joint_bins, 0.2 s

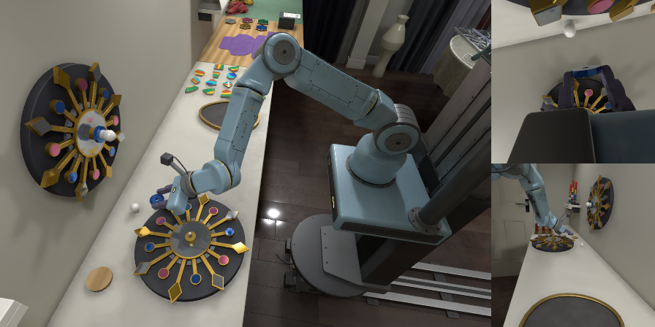R joints 4 61 47 102 57 -66 142, 693 250 903, 86 8 -50, -9 100 0, 37. Torso joints 524. Base. Camera 435 662 1514, 5 -68 -73, -99 -14 6

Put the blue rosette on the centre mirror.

114 123 130 147 145 101 151 0 127 128 128 128
